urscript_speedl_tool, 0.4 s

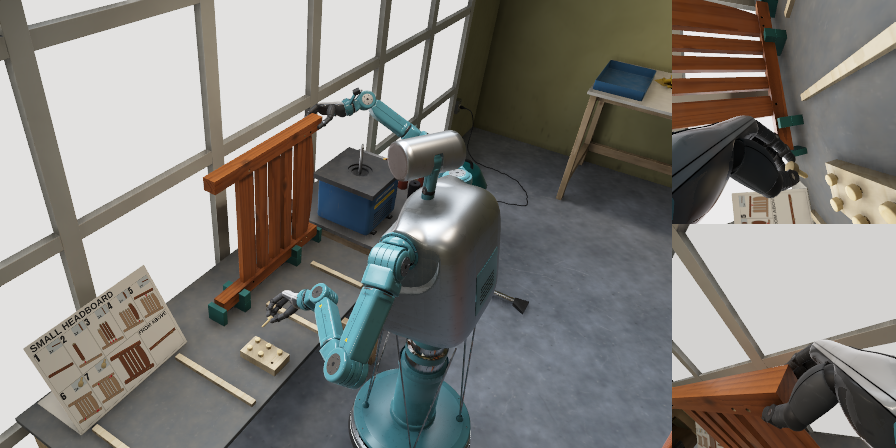R -27 932 1881, -50 34 -80, -85 0 53, 39, tips 15 18 125, 21 71 125, 4 72 125. L -126 1351 1328, -69 68 -26, 34 -1 -94, 8, tips 15 -34 124, 23 -59 126, 4 -55 124. Base. Camera 1474, 3 59 81, 100 -6 0

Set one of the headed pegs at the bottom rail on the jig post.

speedl(in_tool([0.000, 0.000, 0.000, 0.00, 0.00, 0.00]), a=5) # right
rq_move(192) # right
set_thumb([0.000, 0.000, 0.000]) # right
set_index([0.000, 0.000, 0.000]) # right
set_middle([0.000, 0.000, 0.000]) # right
speedl(in_tool([0.023, -0.060, -0.020, 0.22, -0.46, 0.49]), a=5) # left
rq_move(255) # left
set_thumb([0.000, 0.003, 0.000]) # left
set_index([0.000, -0.002, 0.000]) # left
set_middle([0.000, 0.000, 0.000]) # left
set_base([0.000, 0.000, 0.000])
